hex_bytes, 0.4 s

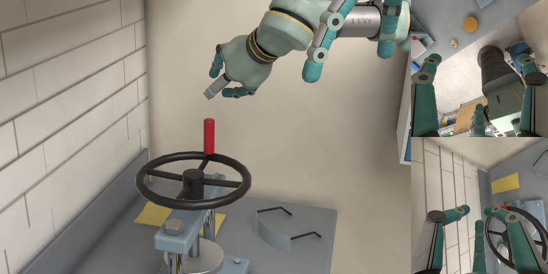R 26 292 930, -43 63 64, 23 77 -60, 28, tips 0 -29 147, 16 9 147, -16 9 147. L 187 138 517, 0 100 0, 29 0 96, 142, tips 0 82 147, 71 -41 147, -71 -41 147. Camera 724, 0 39 92, 100 0 0

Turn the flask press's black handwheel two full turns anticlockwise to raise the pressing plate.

7B4766A60A3A6C9626F8880085D7E87B27D97DA8527D37D98008057FD800800800000800800800800800800800800800
